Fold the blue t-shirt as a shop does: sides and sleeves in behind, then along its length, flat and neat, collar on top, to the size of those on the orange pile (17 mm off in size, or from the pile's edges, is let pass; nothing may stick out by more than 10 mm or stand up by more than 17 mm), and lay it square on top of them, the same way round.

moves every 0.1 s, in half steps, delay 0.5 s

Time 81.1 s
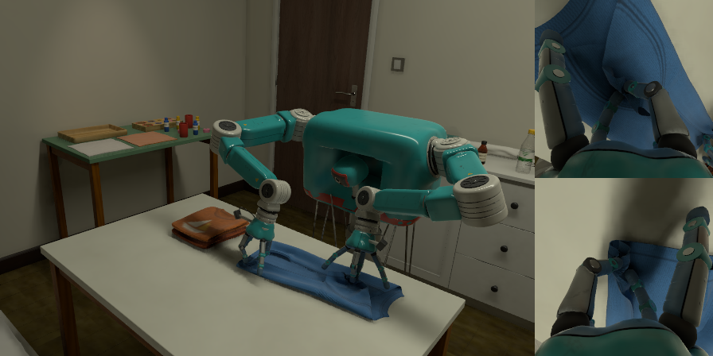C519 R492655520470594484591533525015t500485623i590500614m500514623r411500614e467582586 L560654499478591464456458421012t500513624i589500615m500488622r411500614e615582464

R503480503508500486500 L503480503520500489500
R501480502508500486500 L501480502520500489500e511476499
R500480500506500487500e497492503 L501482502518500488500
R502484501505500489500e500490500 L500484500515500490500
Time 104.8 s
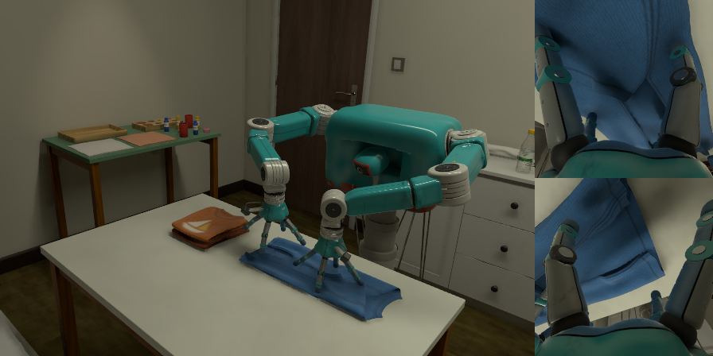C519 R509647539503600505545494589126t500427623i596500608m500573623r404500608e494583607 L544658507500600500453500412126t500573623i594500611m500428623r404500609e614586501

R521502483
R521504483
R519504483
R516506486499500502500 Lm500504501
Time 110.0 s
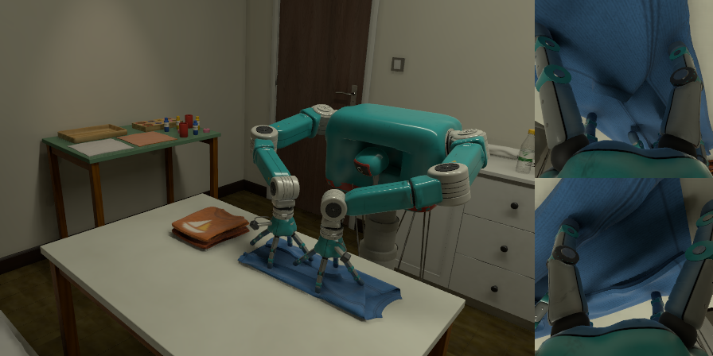C519 R514657535500600501545499589126t500427623i596500608m500573623r404500608e497589605 L544658507499600500453500412126t500572623i594500610m500427623r404500609e614586501

R486502515
R484500514500500500500
R484502512m500498501
R487502511
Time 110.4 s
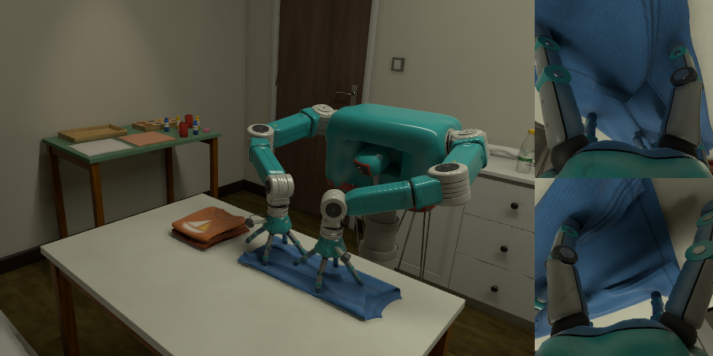C519 R510657539500600501545499589126t500428623i596500608m500573623r404500608e494589608 L544658507499600500453500411126t500572623i594500610m500427623r404500609e614586501

R489500509t500500501
R492500508 Lt500497501
R495502505t500501500
Lt500498501
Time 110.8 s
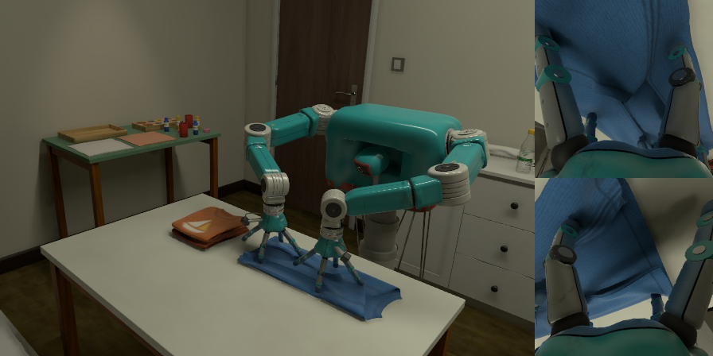C519 R507657541501600501545499589126t500428623i596500608m500572623r404500608e491589611 L544658507499600500453500411126t500572624i594500610m500427623r404500609e614586501

hold
hold
R499502504500502500500t500501501 L502504501501502498500t500498500
R502502509500506500500 L498504499501506498500
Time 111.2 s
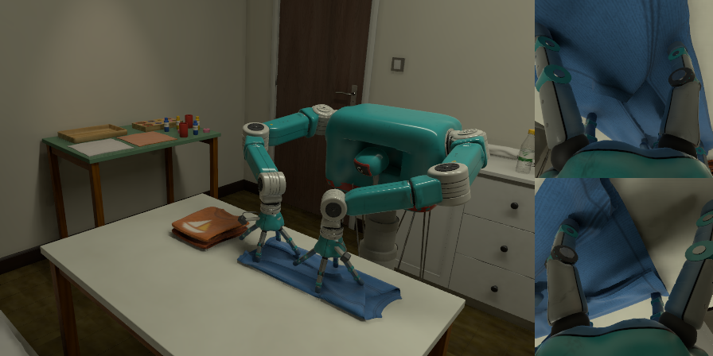C519 R505657543501600500545499589126t500427623i596500608m500572623r404500608e490588613 L544658507499600500453500411126t500572624i594500610m500427623r404500609e614586501

R504502514499508502500 L496504501501510498500t500499500
R506502516499510502500 L494502500500512500500
R507502519500512500500t500502501 L494502498500514500500
R507502519500512500500t500502501m500501500 L492502498500514500500m500504502
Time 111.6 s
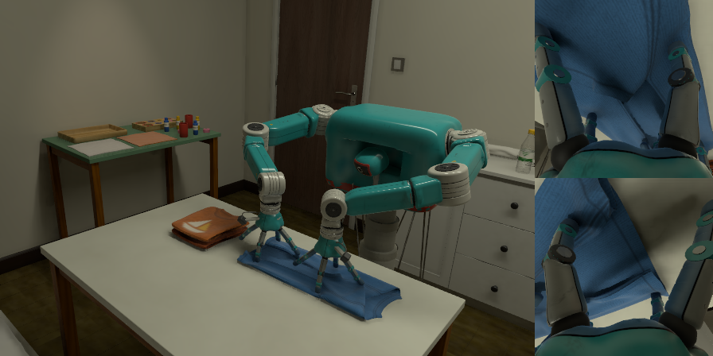C519 R505658543501600501545499589126t500427622i596500608m500572623r404500608e490589613 L544658507499600500453500412126t500572624i594500610m500427623r404500609e614586501

R510504517500512500500 L492502498501514498500
R512502518500514500500t500503501 L492502498501514498500t500498501
R513502520498516499500m500501500 L490502497500516500500
R513504520498516499500 L490502497502516501500
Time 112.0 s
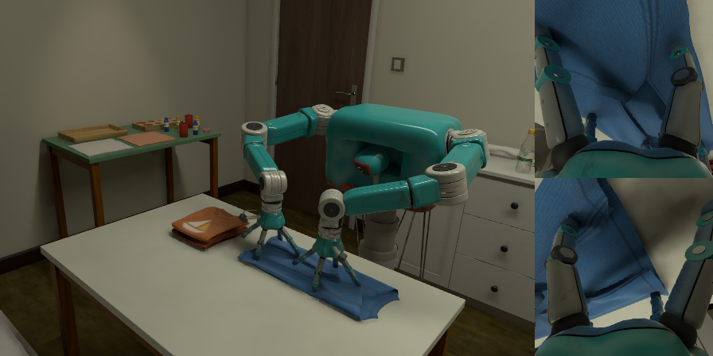C519 R506657545500600501551499586126t500427623i596500608m500571624r404500608e489588614 L542658507500600500447500415126t500572623i594500610m500427623r404500609e613586502

R515502521500516500500 L490502499502518501500m500505502
R515502521502518501500 L490502499500518500500
R517504519500518500500t500502500 L488502499501520498500
R519502520500518500500 L488502499501520498500t500499500
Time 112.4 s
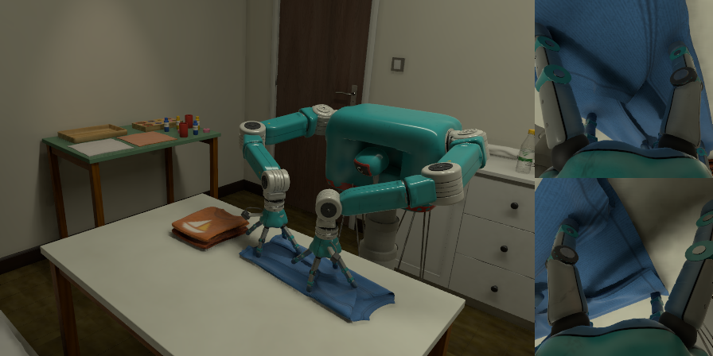C519 R508657549501600500560499580126t500427623i596500608m500572624r404500608e487588617 L540658507500600500439500421126t500572623i594500610m500427623r404500609e611587503

R521502520500520500500 L487502501500520500500
R522502519500520500500 L487502501500520500500
R522502519500520500500t500501501m500500499 L487502501500520500500m500503501
R524502519500520500500 L485502502500522500500
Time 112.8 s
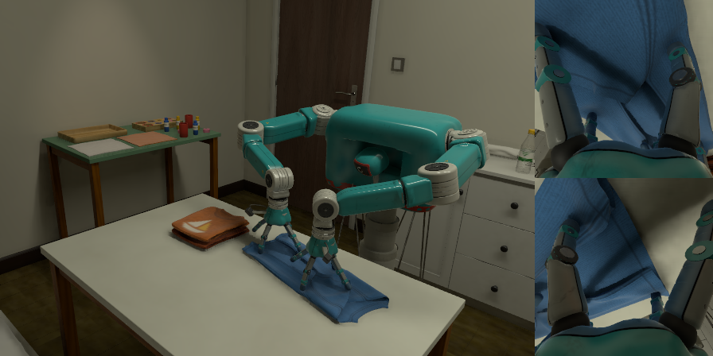C519 R511657553501600500569499572126t500428623i596500608m500573624r404500608e486588619 L538658506500600500429500429126t500572624i594500610m500427623r404500609e609587505

R526502518500522500500 L485502500501522498500
R527502516500522500500 L487502503501522498500m500503501
R527502514500522500500 L487502503500522500500
R529502514500522500500 L486502504500524500500t500499501
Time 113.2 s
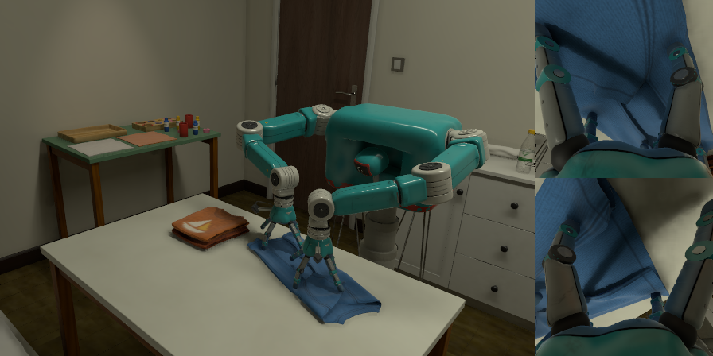C519 R516657556501600500579499561126t500428623i596500608m500573624r404500608e485589621 L535658506500600500420500440126t500571623i594500610m500428624r404500609e606588507

R529502514500522500500 L486502504500524500500
R530502512502522501500 L486502504501524498500t500498501
R530504511502522501500 L486502504501524498500
R531502509500522500500 L488502507500522500500m500502500
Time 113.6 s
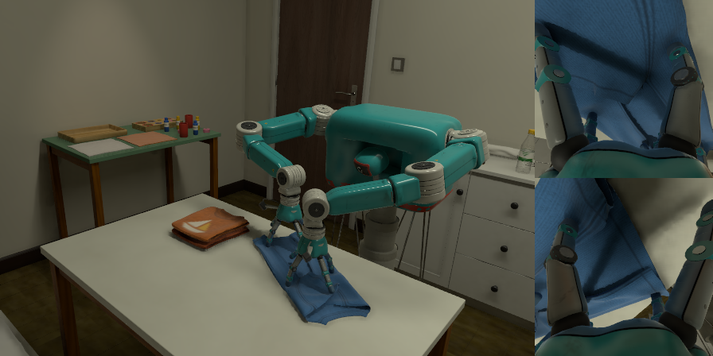C519 R521657559501600499588500548126t500427623i596500608m500572623r404500608e484589622 L532658507500600500411500454126t500571623i594500610m500428624r404500609e603588510

R533502509500524500500m500500501 L487502509500522500500t500499500
R533502507501524498500 L488502507501524498500
R531502507501522498500 L489502509501524498500t500501500
R530502504501522498500 L489502509501522498500
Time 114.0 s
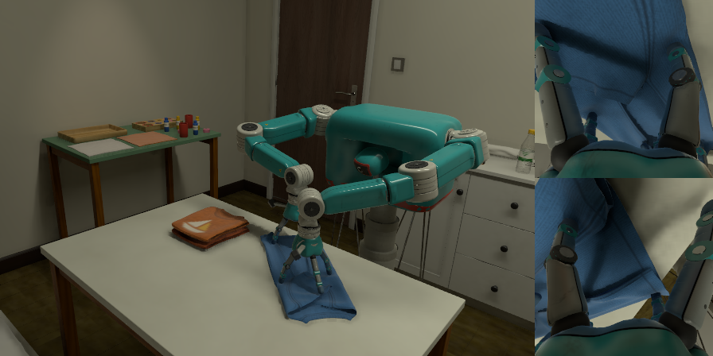C519 R527658562500600500595500533126t500426623i596500608m500573623r404500608e485590621 L528658507500600500405500470126t500571624i595500610m500428624r404500609e599589514

R532502505501522498500t500505502 L489502509501522498500t500500501m500501501
R531502502501522498500 L489502511501522498500m500500501
R531502500501522498500 L489500511501522498500t500499500
R529502500501520498500 L490502512501520498500
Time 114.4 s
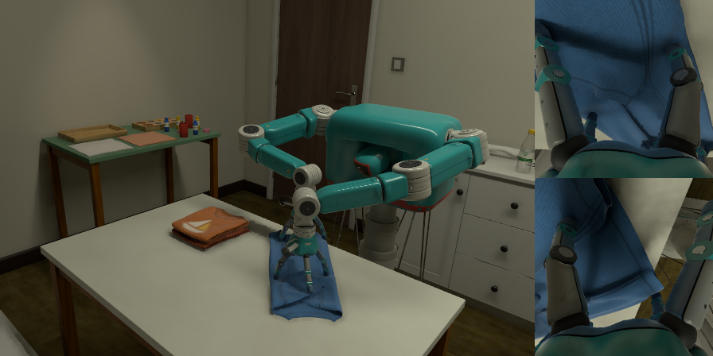C519 R533658563500600499599500516126t500425622i596500608m500573623r404500608e487592619 L525658509500600500401500486126t500570624i595500610m500429623r404500609e596590517

R529502500501520496500t500506503 L492502512501520498500
R527502499501520496500t500507503 L492500512500520500500t500500499m500501500
R526502497499520498500 L492502512500520500500
R526502497499520498500t500508503 L493502510501520498500t500501500
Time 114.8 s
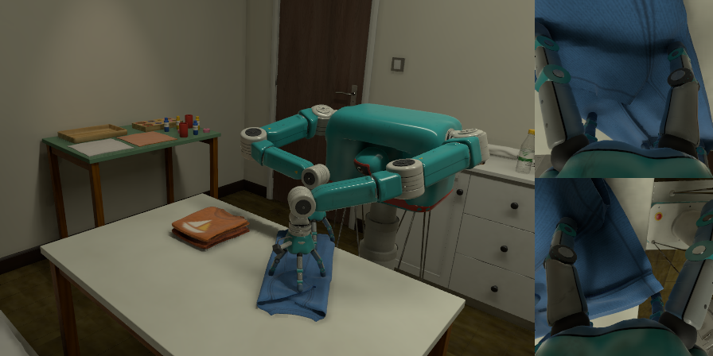C519 R540658563499600499600501500126t500425622i596500608m500573623r404500608e489594616 L523658511500600500400500502126t500572624i595500610m500428623r404500609e593590521

R526502497501518496500 L493500510501518498500
R524502496501518496500t500508503 L492500512500516500500t500499501
R522502496499518496500 L494502513500516500500
R522502496499516496500 L495502511501516498500
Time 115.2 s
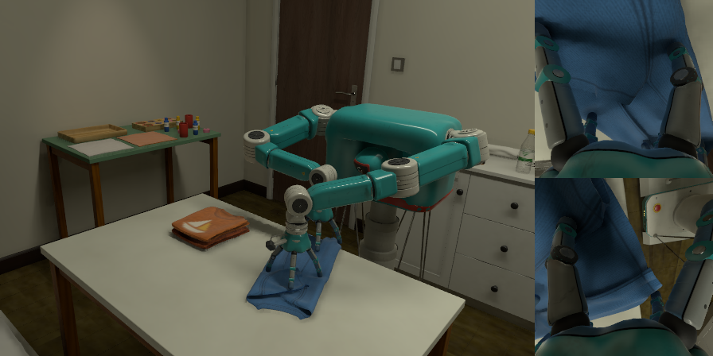C519 R545658563499600499599501485126t500424622i596500608m500573623r404500608e492595612 L520658513500600501401500517126t500571623i595500610m500427623r404500609e591590525

R520502495499514498500t500508503 L495500509501514498500
R518502495499514498500 L495502511500514500500
R516502494499514496500 L497502510498514499500
R516502494499514496500 L497500510499514498500
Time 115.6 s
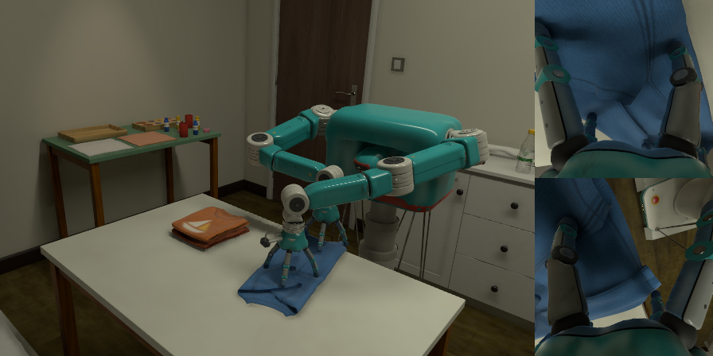C519 R550658561498600500596502472126t500425623i596500608m500573623r404500608e495597609 L519658515500600501405500530126t500572623i595500610m500427623r404500609e589591528

R516502494499512496500 L497502510501512498500
R516502496499512496500 L497502510500510500500
R511502497 L500502508500508500500
R506502500499504498500 L501500504
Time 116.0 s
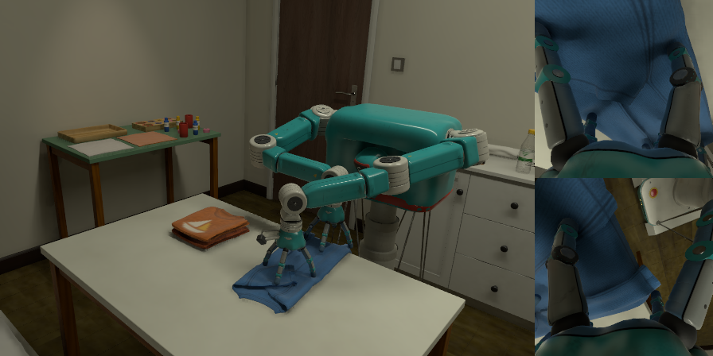C519 R553658560498600499593502462126t500426623i596500608m500573623r404500608e497598607 L517658516500600501408499540126t500571624i595500610m500427623r404500609e587591532

Lt500499501
R504502501
hold
Lt500499500
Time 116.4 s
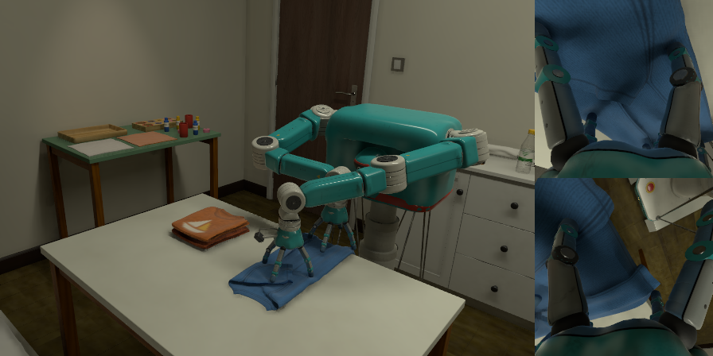C519 R556658559498600500589501455126t500426623i596500608m500573623r404500608e499599605 L516658518500600501412499547126t500571624i595500610m500427623r404500609e586591534

L501502502499500498500t500500499m500501501
Lt500501499
hold
hold
Rt500507502
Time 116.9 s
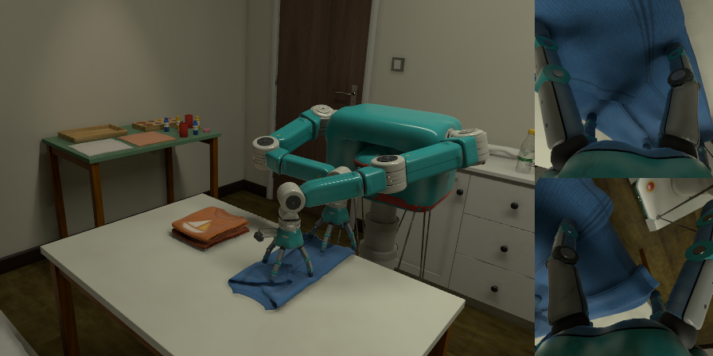C519 R556658559498600499589502454126t500426623i596500608m500573623r404500608e500599604 L516658518500600501412499548126t500571624i595500610m500427623r404500609e586591534

Lt500500501
R504496501t500511501m500491500 L501496502t500491501i501500499m500509500
R504486501t500513500m500488500 L501484502t500488500m500512500
R502476501t500511500 L502476501t500490499
R500472500t500508499m500491499 L502472501t500492499m500509499
R499474502500494500500t500506499m500490499 L505472504500494500500t500494499m500510499
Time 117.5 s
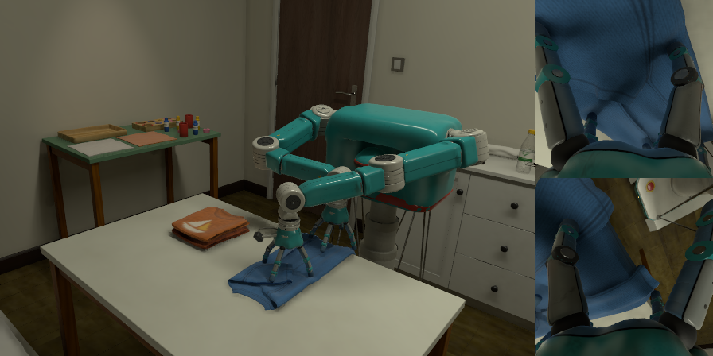C519 R556658559498600499589502454126t500427623i596500608m500573623r404500608e500599604 L516658518501600501412500548126t500571623i595500610m500427623r404500609e585592536

R498476506500482500500t500505500m500489500 L512472501500480500500t500495500m500511500
R495478511499472502500t500505500m500488500 L523472498500470500500t500495500m500511500
R491480518501470504500t500506500m500488500 L534470499500468500500t500494500m500512500
R490480522501470504500t500507500m500488500 L543470502498468499500t500493500m500512500
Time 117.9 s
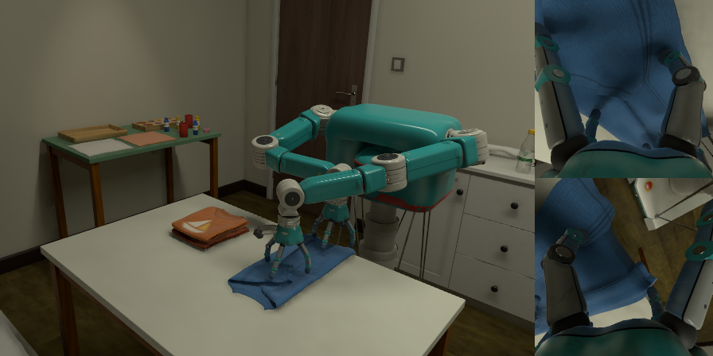C519 R556655559499600499589500454109t500439624i596500608m500562624r404500608e500598604 L516656518501600501412500548110t500561624i595500610m500438624r404500609e586590534

R489480526501470504500t500508500m500495500 L551472504498468499500t500492500m500505500
R486482529501470504500t500508500m500495500 L555476505500468500500t500492500m500505500
R486486529499470504500t500508500 L557478505500468500500t500493500
R487488525499468504500t500501500m500499500 L554482509500468500500t500497500m500502500
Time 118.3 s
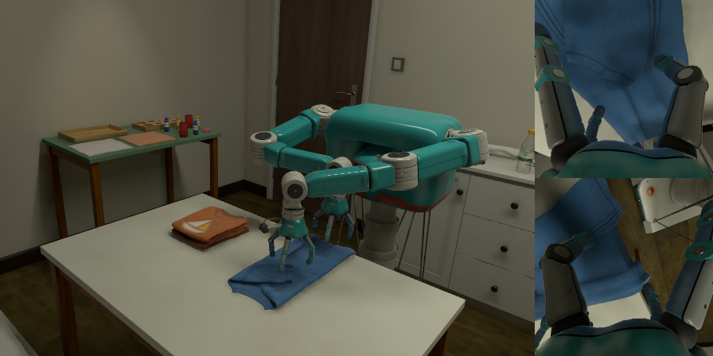C519 R556650560499600499594501465091t500446623i596500608m500551623r404500608e498594605 L519650518501600501407501536092t500555623i594500610m500449623r404500609e590586525

R490490522501470504500t500505499i499500501m500490498r501500501 L549486512500468500500t500497499i501500499m500510498r501500501
R490494520501470504500t500503500i501500500m500499500r500500501 L544492514499468502500t500497500i502500498m500501500r500500499
R491496518498470508500t500506499i499500501m500493499r501500501 L541496518496470505500t500495499m500506499r501500500
R493498517493470509500t500501501i501500500m500504501r500500499 L539496523494470507500t500498501i503500497m500496501r499500499
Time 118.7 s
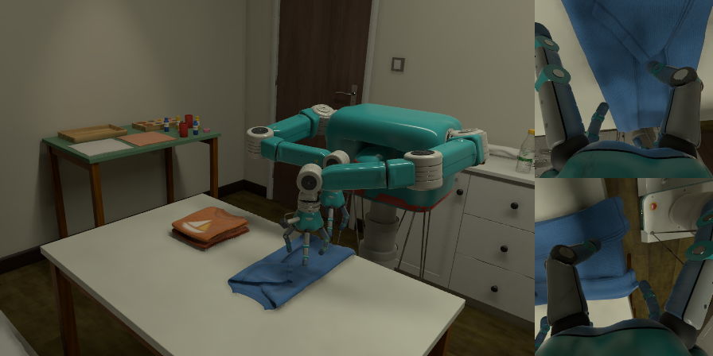C519 R552646566495600498599505491071t500456623i596500608m500540623r404500608e495591607 L531644518501600500400501509072t500544623i594500610m500459623r404500609e601580511

R493498517493470509500 L541496526493470509500t500499500r497500497
R491498516495470509500r498500498 L540496528493470510500r497500497
R492498514495470509500i501500499r498500498 L540498528495470511500i503500497r497500497
R494500515496472507500r498500498 L539498530495470509500r498500498
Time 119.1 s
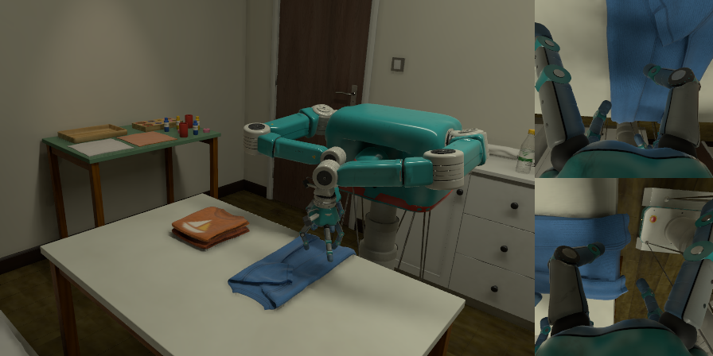C519 R549645570493600496599508514061t500461623i597500608m500535623r404500608e492588611 L541642521499600499401499485062t500540623i594500611m500465623r405500609e610577503

R494498513494472507500 L539498532493470509500r498500498
R494498513493470509500 L536496533493470509500
R495498511493470509500r498500498 L534498534493470509500
R498498508493470509500 L530498533493470510500r498500498
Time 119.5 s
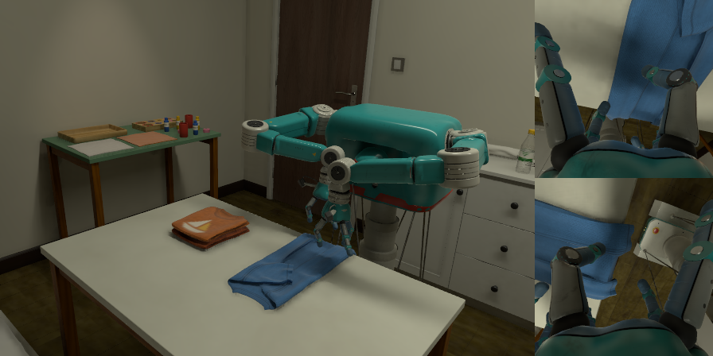C519 R547645573488599490593515534063t500461624i596500609m500538623r406500611e490586613 L549642525493600493406492466063t500538623i594500610m500462623r406500610e617574499

R498500506495470509500r498500498 L524498532493470510500
R499500504495474509500r498500498 L523498529493472509500r498500498
R501500504494480507500r498500498 L521500531494478507500r498500498
R501498502495482505500 L517502530494482507500r498500498
